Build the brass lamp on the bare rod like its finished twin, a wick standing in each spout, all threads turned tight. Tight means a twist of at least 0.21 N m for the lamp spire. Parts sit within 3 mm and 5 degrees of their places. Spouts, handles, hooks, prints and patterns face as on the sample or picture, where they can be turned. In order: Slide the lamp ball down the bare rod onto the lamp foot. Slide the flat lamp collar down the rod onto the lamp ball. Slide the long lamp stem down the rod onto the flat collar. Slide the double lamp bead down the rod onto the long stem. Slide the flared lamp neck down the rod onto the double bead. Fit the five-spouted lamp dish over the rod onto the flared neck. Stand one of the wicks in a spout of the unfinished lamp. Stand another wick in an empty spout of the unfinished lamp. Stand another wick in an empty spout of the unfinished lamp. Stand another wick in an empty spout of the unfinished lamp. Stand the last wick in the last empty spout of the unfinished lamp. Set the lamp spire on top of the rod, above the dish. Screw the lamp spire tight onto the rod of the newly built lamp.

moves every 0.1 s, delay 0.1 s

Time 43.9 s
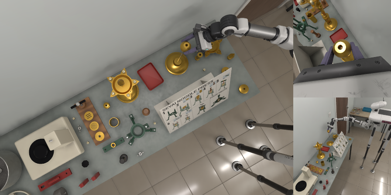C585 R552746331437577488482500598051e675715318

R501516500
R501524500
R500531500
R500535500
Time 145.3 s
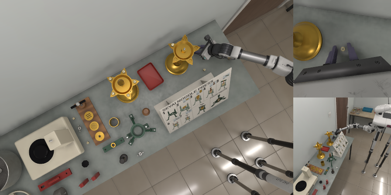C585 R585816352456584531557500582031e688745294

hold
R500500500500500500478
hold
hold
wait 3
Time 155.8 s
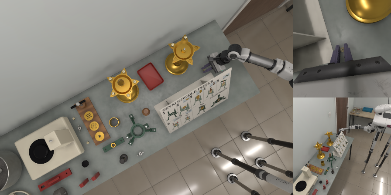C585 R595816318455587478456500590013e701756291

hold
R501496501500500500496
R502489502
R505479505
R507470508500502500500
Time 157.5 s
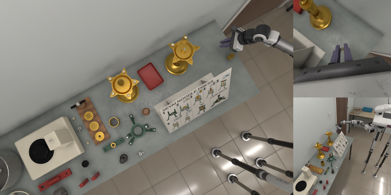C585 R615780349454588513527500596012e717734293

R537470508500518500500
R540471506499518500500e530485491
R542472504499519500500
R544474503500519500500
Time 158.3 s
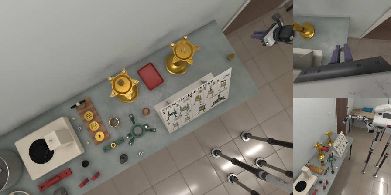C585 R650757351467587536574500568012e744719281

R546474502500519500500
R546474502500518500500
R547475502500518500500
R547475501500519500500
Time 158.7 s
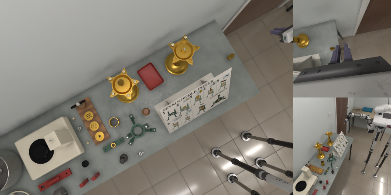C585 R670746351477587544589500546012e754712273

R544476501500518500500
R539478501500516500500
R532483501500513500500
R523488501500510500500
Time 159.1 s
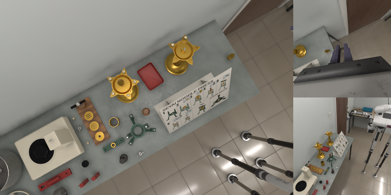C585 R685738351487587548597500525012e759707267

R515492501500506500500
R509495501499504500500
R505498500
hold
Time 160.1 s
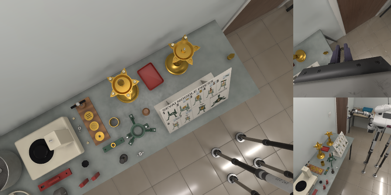C585 R690734351491587549599500517012e760704263

B504511500
B505515501
B506519501
B507522501
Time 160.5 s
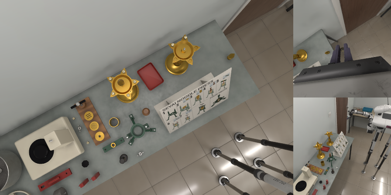C585 R684734350491587549599500517012e754704262

B508526500
B509529501
B510532501
B511534501
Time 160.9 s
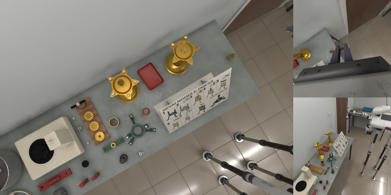C585 R671734348491587549598500517012e742704260

B512537501
B512539501
B513541502
B513543502
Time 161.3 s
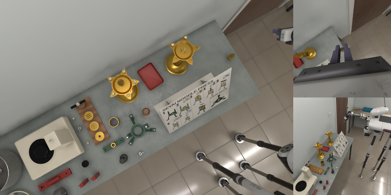C585 R654734345491587549598500518012e725704257

B514545502
B515546501
B515546501
B515546501
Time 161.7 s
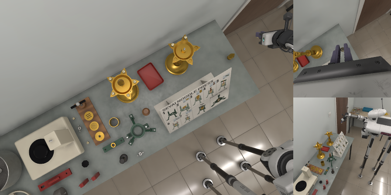C585 R634734341491587549598500518012e705704254

B514547502
B515547502
B514546502
B514545501
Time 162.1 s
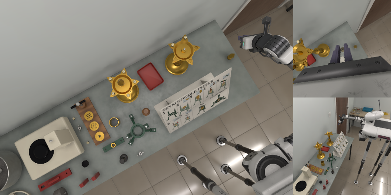C585 R615734337491587549598500518012e689704251

B514544501
B514543501
B513541501
B512539501
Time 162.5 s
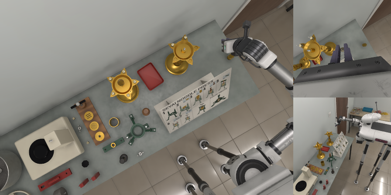C585 R594734333490587549598500519012e665704246

B511536501
B511534502
B510531501
B509528501
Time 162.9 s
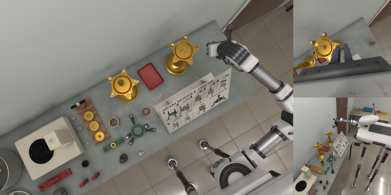C585 R578734329490587548598500519012e650704243

B508524501
B507521501
B506518500
B504514500
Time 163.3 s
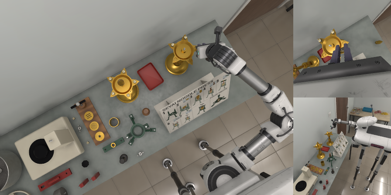C585 R568734327490587548598500519012e640704241

B503510501
B502507501
hold
hold
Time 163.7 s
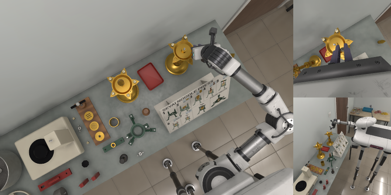C585 R565734327490587548598500520012e637704241

hold
R504504502
R506509503
R510514505500501500500
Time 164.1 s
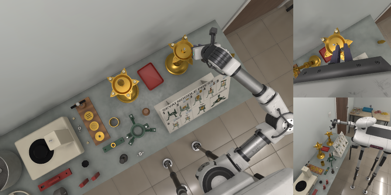C585 R566736327490587548598500520012e638705240

R512516506
R510514505500501500500
R508511504
R505507502
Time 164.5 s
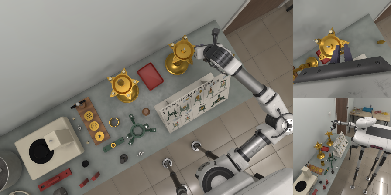C585 R570742329491587548598500518012e640708239

R503504502
R501502501
hold
hold
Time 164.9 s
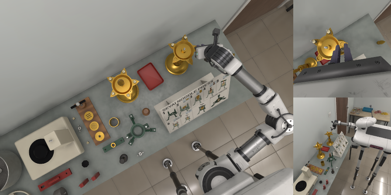C585 R571743330491587548598500518012e640709239

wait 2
R499504505
R497509509
R495515512
R495517511
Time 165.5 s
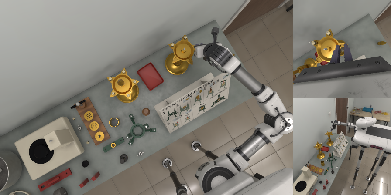C585 R570746333491587548598500518012e638711241

R497516507
R499513502
R500509500
R500506500
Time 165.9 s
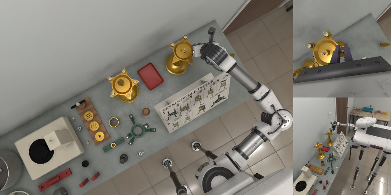C585 R569752334491587549598500518012e638713243

hold
hold
hold
R500500500500501500515
hold
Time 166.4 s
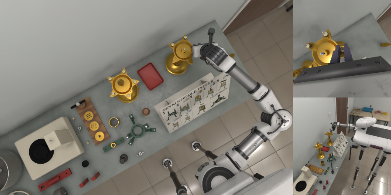C585 R570753335491587549598500518012e638714243

hold
hold
hold
hold
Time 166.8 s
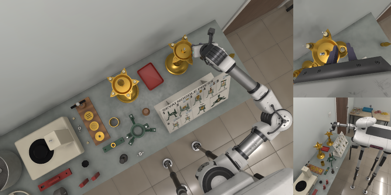C585 R570753334491587549598500518027e638714243

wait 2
R501493498
R501485495500500500497
R503477491499500500500
R505472485496500499500
R505468476493500498500
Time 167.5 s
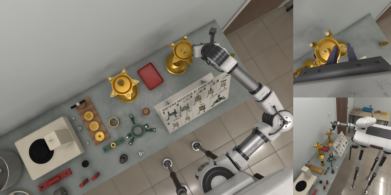C585 R570746332491587548598500517027e639709241

R502469467492499498500
R487479462495496499500
R471491460499493500500
R459500460502492501500
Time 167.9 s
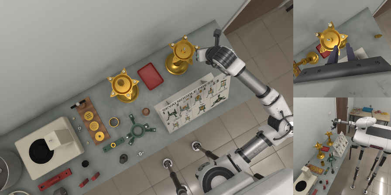C585 R569736320492591541598500519024e639703238

R456503461503491501500
R455504462504491501500
R456505462504491502500
R456505461504491502500
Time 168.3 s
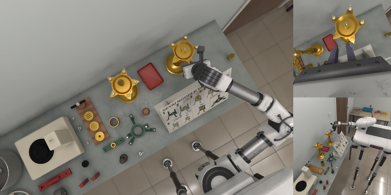C585 R549736303485589544595500533024e638701239

R456505462504491502500
R455505462504491502500
R455505462503491503500
R456505461503491503500e478497518
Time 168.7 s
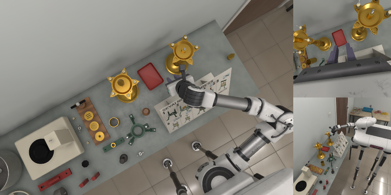C585 R530739287477585547590500544024e631699245

R455505461504490503500e473496520
R454506463504490503500e468495521
R453507465503490502500
R452509467503489502500
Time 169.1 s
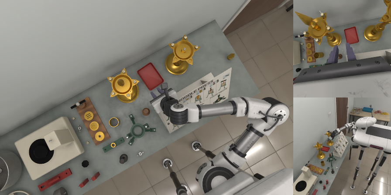C585 R514741274469582548584500555024e622697251

R450510469503488503500
R449512471502487503500
R448513474502487503500
R447513475502486503500
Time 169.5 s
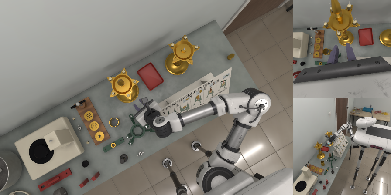C585 R490745261457579545572500570024e599696262

R448513475502486503500
R448514476502487503500
R448516478502488503500
R448519481501488503500
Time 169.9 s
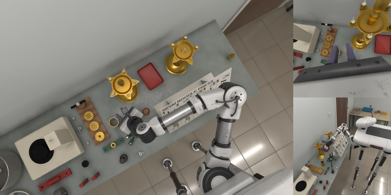C585 R471750252447576539559500581024e584699266

R448521484501489503500
R449524489501490502500
R449527492501491502500
R450529494501492502500e459522497
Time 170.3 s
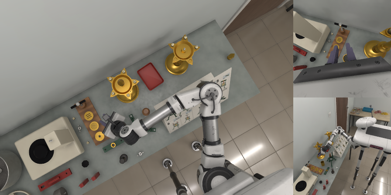C585 R446760245439573530544500590024e559709269

R451531495501493502500e461521495
R451531496500493502500
R452530497500494502500
R455528498501494502500
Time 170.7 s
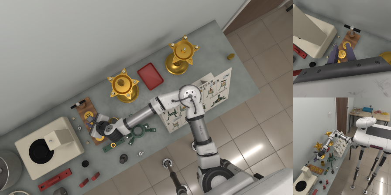C585 R425773243434571523534500594024e543718266

R461526498501494502500
R470519499500496501500
R480513500500498501500
R488507501500499501500
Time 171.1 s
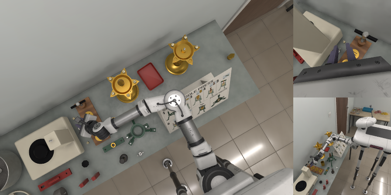C585 R410782242431570519527500596024e533725262

R493505501
R497502501500499500500
hold
hold
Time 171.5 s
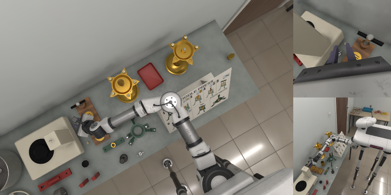C585 R408784242431570518525500597024e531726261

hold
hold
R500500500e499488499
R500500499e495473496
R500501498e491463492
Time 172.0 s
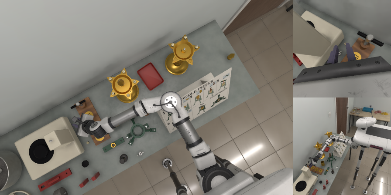C585 R408784243431570518525500597024e530721261

R500501498e489462489
R500501499e489464487
R500501498e489465485
Re489466483
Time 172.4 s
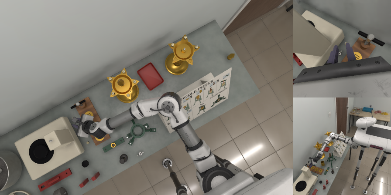C585 R408784243430569519526500597024e526706256

R500501499500499499500e490470483
Re494482489
hold
hold
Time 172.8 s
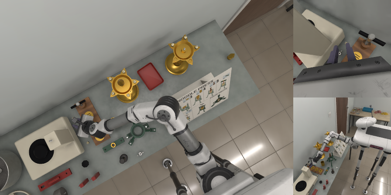C585 R407784242430569518525500597024e523698251

R498506502e500511504
R494514504e498523507
R490525506500501500500e493530505
R486531508e488531500
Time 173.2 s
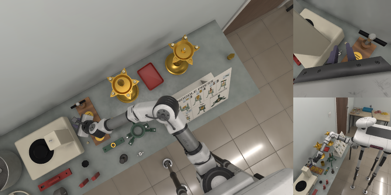C585 R406788244431570518525500597024e522706253

R485535508e486532497
R486534508e487528495
R489527507
R492519505
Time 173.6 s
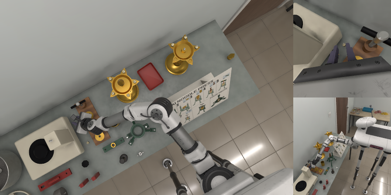C585 R400802247431570519526500597024e516717251

R495511503
R497507501
hold
hold
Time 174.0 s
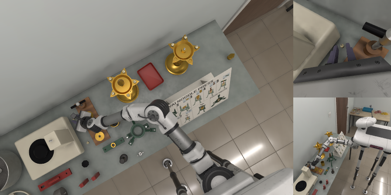C585 R398806248431570519526500597024e515720250

hold
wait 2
R496505500
R491509500
R489513500
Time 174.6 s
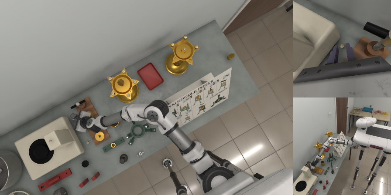C585 R397807248431570519526500597024e515721250

R490514500
R493514500
R496511501
R497508501
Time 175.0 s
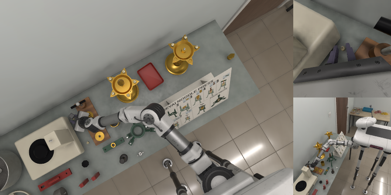C585 R393813248431570519525500597024e511727247

R498505500
R499503500
R500501500499501500500
hold
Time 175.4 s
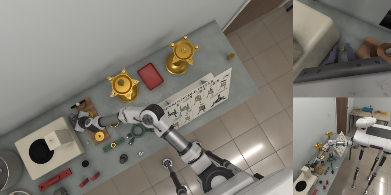C585 R393815248431570519526500597024e510729246

R500500500500500500500
R500500500500500500485
R500500500500500500500e497497498
hold
hold
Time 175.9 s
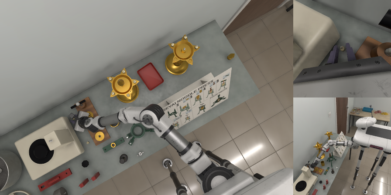C585 R393815248431570519526500597017e510728246

hold
hold
R500499500500500500496
R503493500
R506486499
